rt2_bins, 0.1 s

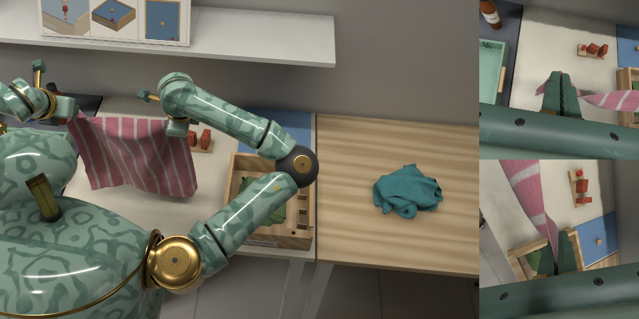R 452 -152 351, 41 14 -90, 91 4 42, 2. L 433 119 380, 67 -6 -74, -4 -100 5, 2. Base. Camera -340 -425 1213, 64 10 -77, 18 -98 2

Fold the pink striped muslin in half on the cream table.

0 122 126 128 124 128 126 255 120 127 127 130 128 130 255 128 128 128
